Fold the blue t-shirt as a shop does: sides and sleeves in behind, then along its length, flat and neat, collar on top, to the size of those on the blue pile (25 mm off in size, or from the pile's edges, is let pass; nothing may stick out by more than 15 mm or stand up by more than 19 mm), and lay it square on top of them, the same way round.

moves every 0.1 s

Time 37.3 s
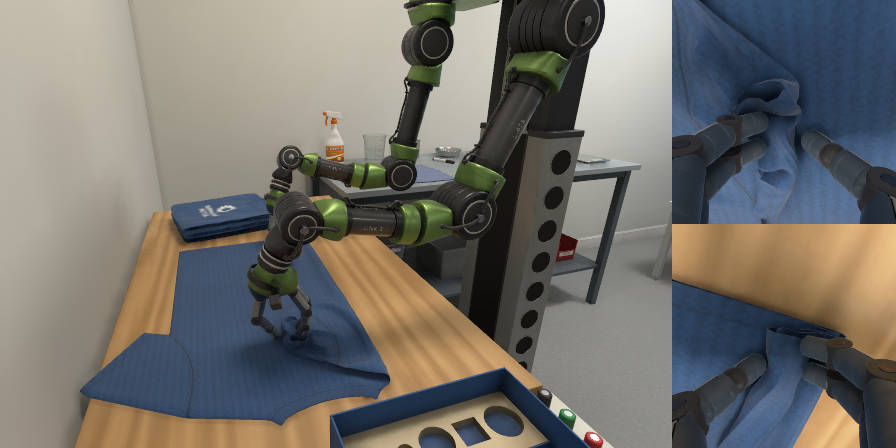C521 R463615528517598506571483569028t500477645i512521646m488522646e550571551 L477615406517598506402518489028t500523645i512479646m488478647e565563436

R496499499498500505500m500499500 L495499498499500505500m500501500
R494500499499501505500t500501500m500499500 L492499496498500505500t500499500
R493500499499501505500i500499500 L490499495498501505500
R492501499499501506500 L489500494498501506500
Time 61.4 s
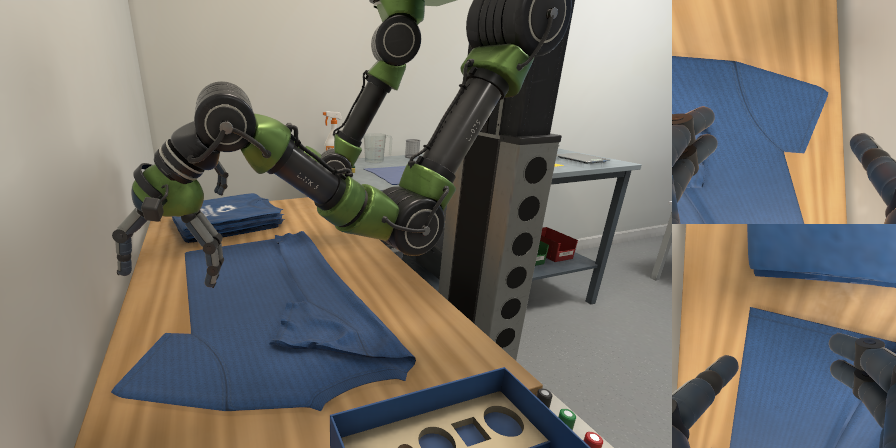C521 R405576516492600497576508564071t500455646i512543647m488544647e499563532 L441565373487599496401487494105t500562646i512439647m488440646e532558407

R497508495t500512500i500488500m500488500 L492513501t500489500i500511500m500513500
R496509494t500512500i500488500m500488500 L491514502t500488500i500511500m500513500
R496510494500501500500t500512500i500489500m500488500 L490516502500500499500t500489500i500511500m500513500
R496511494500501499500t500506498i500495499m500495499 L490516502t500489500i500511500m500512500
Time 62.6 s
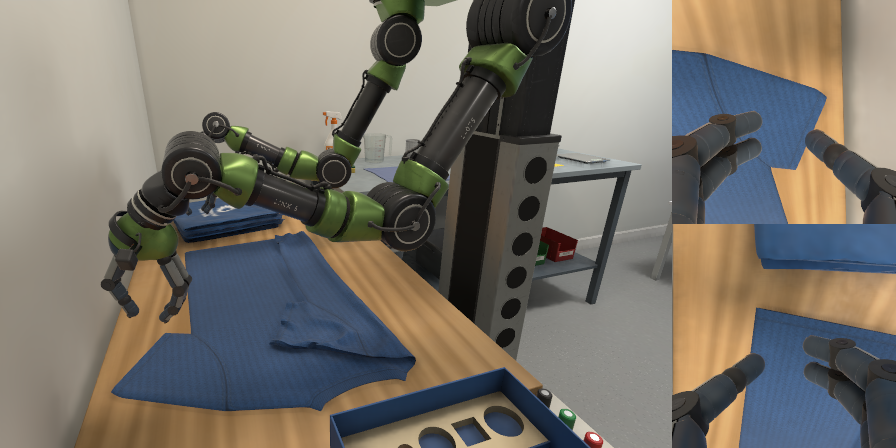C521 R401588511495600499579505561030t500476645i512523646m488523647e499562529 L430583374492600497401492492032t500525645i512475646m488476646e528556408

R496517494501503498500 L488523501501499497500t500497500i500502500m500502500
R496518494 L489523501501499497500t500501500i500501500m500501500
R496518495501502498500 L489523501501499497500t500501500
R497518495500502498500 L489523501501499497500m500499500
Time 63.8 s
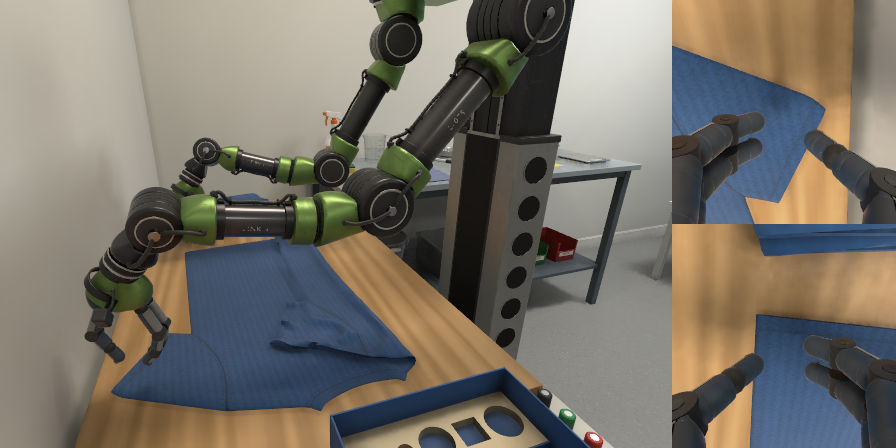C521 R397605506500600501583499555031t500475645i512523646m488523647e497561527 L420604375501600500401501488031t500525645i512477646m488476646e519549407

R499514499 L495516500
R500513499 L495515500500500500500
R500512499500501500500 L496514500
R500511499 L497513500
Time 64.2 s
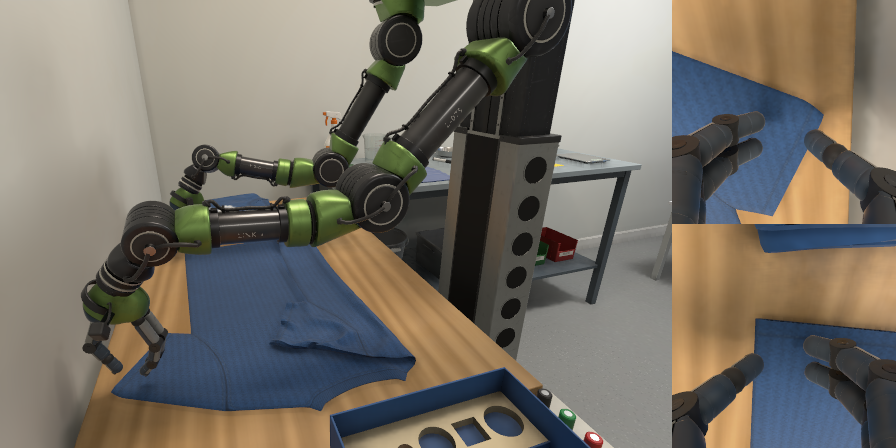C521 R397609506501600501584499555031t500475645i512523646m488523647e496561527 L418609375501600500401501488031t500525645i512477646m488476646e516547407

R500509499 L497511501
R500508500 L498509501
R501505500 L499506501
hold
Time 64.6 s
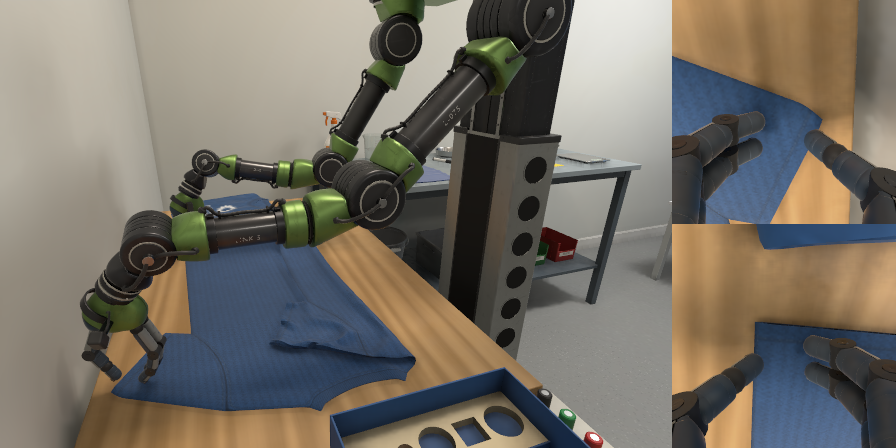C521 R396612506501600501584499554031t500475645i512523646m488523647e496561527 L417612375501600500401501488031t500525645i512477646m488476646e515546406

hold
hold
hold
R501504500 L501504500
R500508500 L501508499
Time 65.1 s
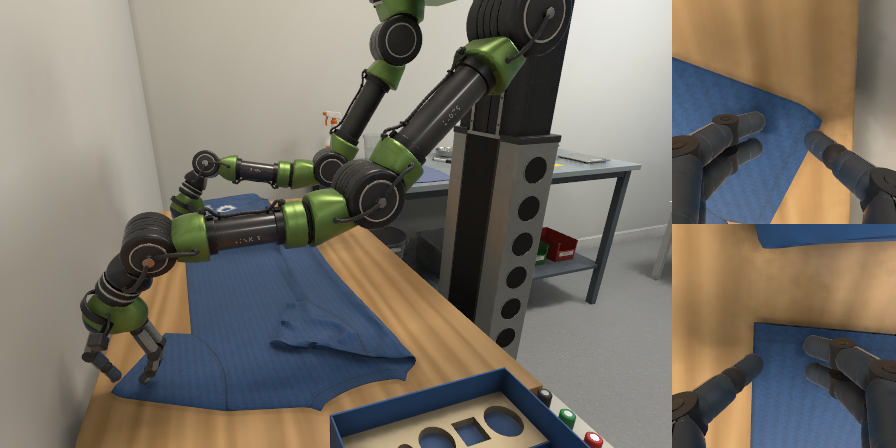C521 R396613506501600501584499554031t500475645i512523646m488523647e497561527 L417613375501600500401501488031t500525645i512477646m488476646e515546406

R500511500 L501511499
R500511500 L501510499
R501509500 L501509499
R501508500 L501507499
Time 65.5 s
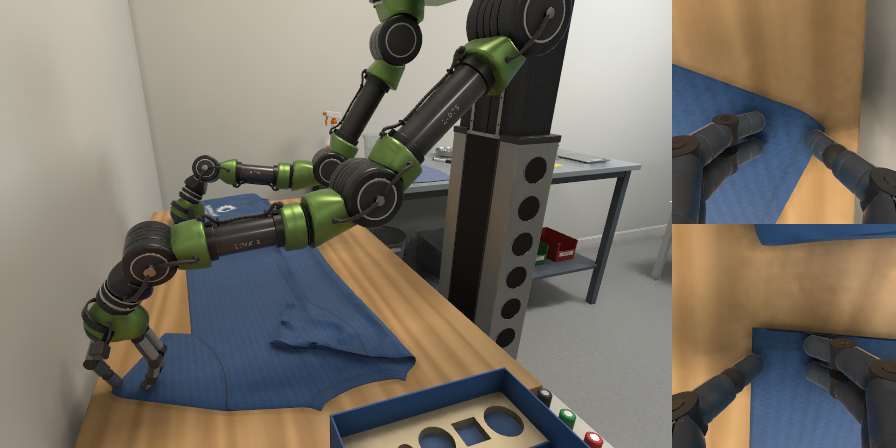C521 R396616506501600501584499554031t500475645i512523646m488523647e496561527 L416616375501600500401501488031t500525645i512477646m488476646e514545406

R501505500 L501505500
R501503500 L502503500
hold
L502503500500499499500i500499500
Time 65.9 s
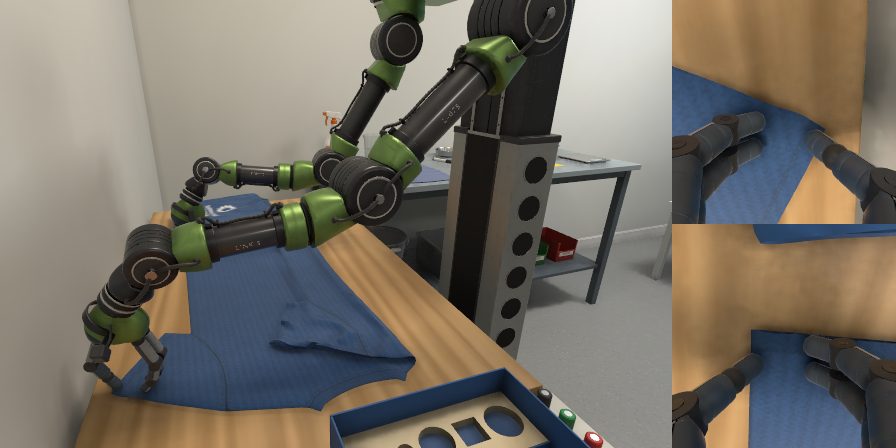C521 R396617506501600501584499554031t500475645i512523646m488523646e496561527 L416617375501600500401501488031t500524645i512477646m488476646e513544406

hold
hold
R501502500 Li500499501m500501501
Lt500501501
Rt500504500i500497500m500496500 Lt500497501i500503501m500504501
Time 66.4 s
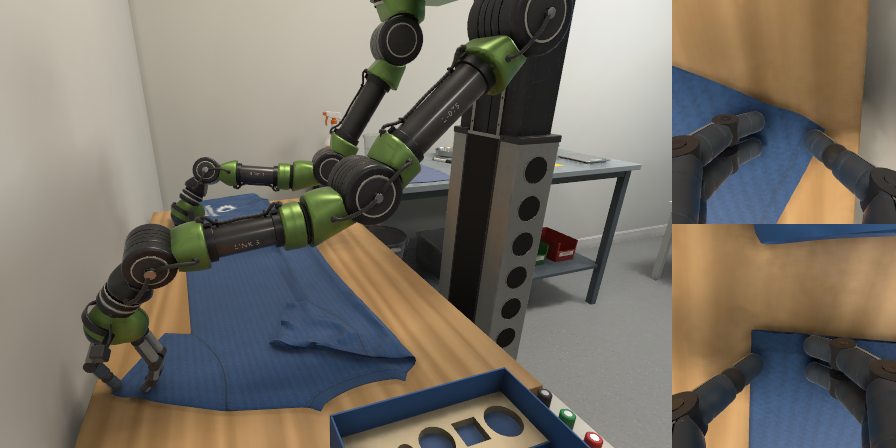C521 R396617506501600501584499554031t500476645i512523646m488523646e496561527 L416617375501600500401501488031t500524645i512477647m488476647e513544406

R502502501i500496500 L503503501t500496501i500505500m500506500
R503502501t500504500m500495500 L505503501t500495500i500506500m500506500
R505502502t500504500i500496500m500496500 L506503501t500494500i500506500m500507500
R505502502t500504500i500496500m500496500 L507503501t500495500i500505500m500506500
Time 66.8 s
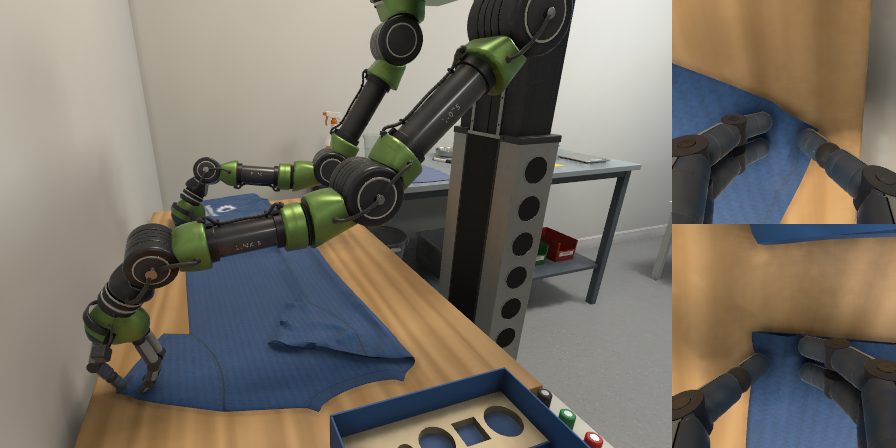C521 R397617506501600501584499554021t500481645i512519646m488518646e497561527 L417617375501600500401501488018t500518645i512483647m488483647e514545406

R506502503t500504500m500496500 L507503501t500495500i500506500m500506500
R506502503t500504501i500497501m500496501 L507503501t500495500i500506500m500506500
R506502503t500504501i500497501m500496501 L507503501t500495500i500505500m500506500
R506502503t500505500i500497501m500496500 L508503501t500495500i500506500m500506500
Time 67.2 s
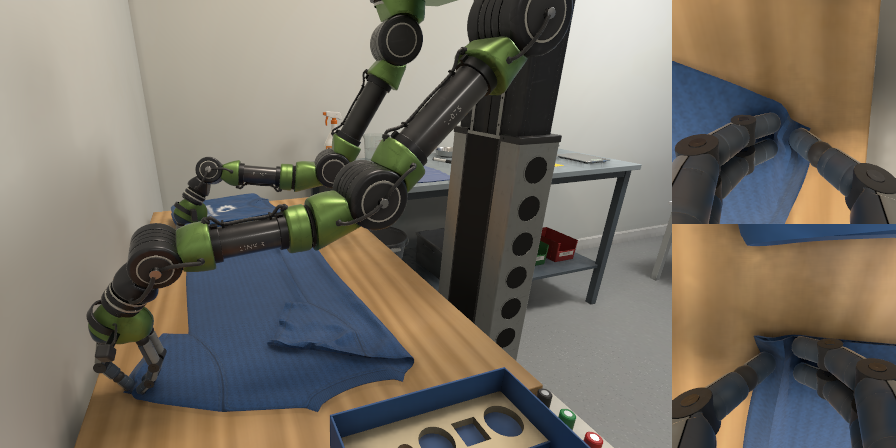C521 R398617507501600501584499554011t500486646i512514646m488513647e498562527 L418617375501600500401501488006t500512645i512489647m488489647e515546406

R506502503t500506500i500496501m500495500 L508503501t500495500i500506500m500506500
R506502503t500506499i500496500m500495500 L507503501t500495500i500505500m500506500
Rt500505500i500496500m500496500 Lt500495500i500505500m500506500
Rt500505500i500496500m500495500 Lt500497500i500506500m500506500
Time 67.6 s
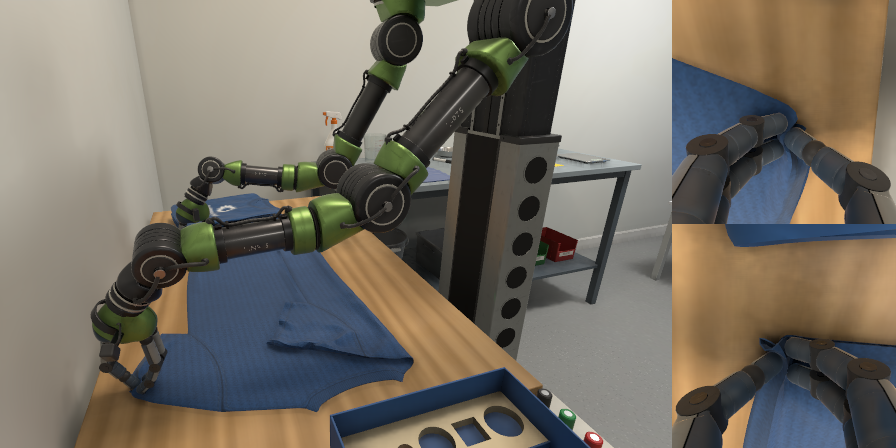C521 R399617508501600501584499555002t500490646i512509646m488509646e499562528 L419617375501600500401501488000t500509646i512494647m488494648e517548407

Rt500505500i500496501m500495500 Lt500498499i500504499m500504499
Rt500501499i500495500m500495500 Lt500489495i500508496m500509496
Ri500494500m500493500 Lt500481490i500514492m500515492
Ri500493499m500493499 Lt500475486i500518490m500519489
Ri500493499m500498499 Lt500476487m500519490
